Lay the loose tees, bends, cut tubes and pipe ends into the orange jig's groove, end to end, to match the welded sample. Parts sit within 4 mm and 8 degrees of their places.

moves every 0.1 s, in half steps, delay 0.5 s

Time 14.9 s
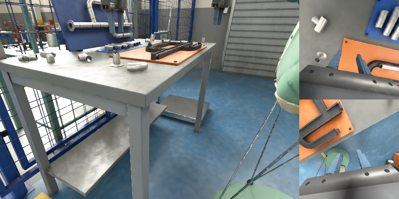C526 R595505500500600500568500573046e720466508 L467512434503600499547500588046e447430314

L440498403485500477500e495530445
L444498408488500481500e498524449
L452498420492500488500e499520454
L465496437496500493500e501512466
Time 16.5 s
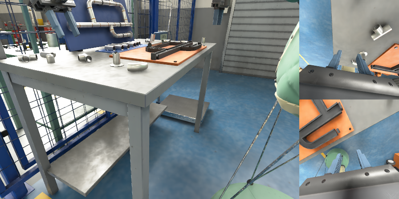C526 R595505500500600500568500573046e720466508 L440512388537591480547500588046e444443276

L541496569499500498500e494496579
L549496584498500494500e495496597
L555498590496500495500e497498605
L557498594496500495500e500502608
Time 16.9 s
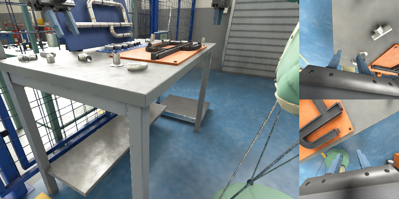C526 R595505500500600500568500573046e720466508 L441512389537591480547500588046e444443277

L555498590498500494500e505504609
L555498590498500494500e508508606
L556498592498500494500e512512611
L556496592498500494500e515514610
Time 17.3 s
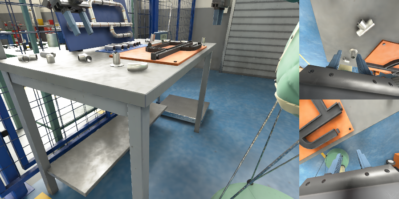C526 R595505500500600500568500573046e720466508 L449512404540589479547500588046e443442288

L554498593498500494500e521512608
L556498592498500494500e525514607
L555496590499500496500e527520609
L556496592498500494500e532524611
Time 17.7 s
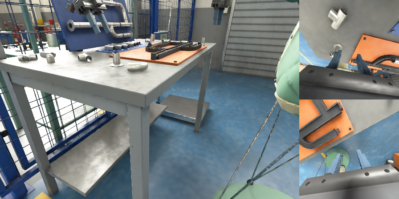C526 R595505500500600500568500573046e720466508 L461512427543587476547500588046e444442315

L553498591498498494500e538520610
L553500591498498494500e543524610
L556496592499500496500e549524611
L555496590498500494500e553530612
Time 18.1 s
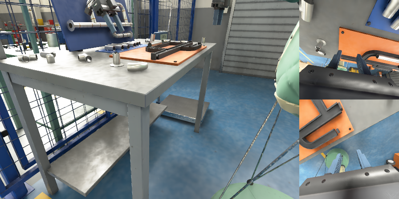C526 R595505500500600500568500573046e720466508 L471512445547585475547500588046e447443330

L555496590498500494500e559532610
L553498591498500494500e566536612
L556498592496500495500e576538611
L555500590e582540611
